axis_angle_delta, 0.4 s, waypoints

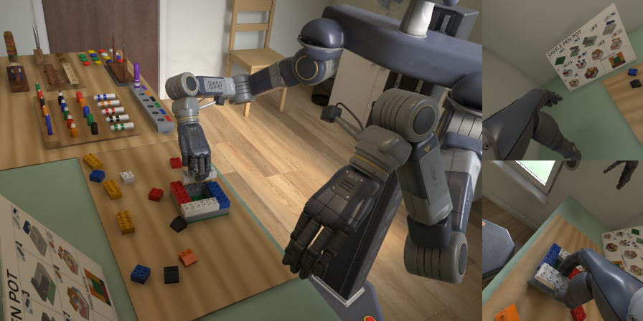R 412 -282 86, -1 0 -100, 27 96 -1, 26, tips 15 25 124, 24 66 126, 6 66 125, -10 43 56, -22 42 51. L 547 187 288, 0 0 -100, -100 0 0, 96, tips 15 12 123, 21 -106 124, 4 -106 125, -13 -107 122, -28 -104 102. Base. Camera 962 393 718, -61 -57 -55, -74 66 12

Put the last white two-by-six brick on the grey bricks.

right position: -0.3 0.0 -1.6; rotation: 0.81 -0.42 -0.41 1.2; gripper: 1.1; thumb: 0.2 2.1 -0.6; index: -0.1 -1.2 -0.3; middle: 0.0 -1.0 -0.3; ring: 0.0 0.0 0.0; little: 0.0 0.0 0.0
left position: 0.0 0.0 0.0; rotation: -0.99 0.09 -0.07 0.1
base: 0.0 0.0 0.0
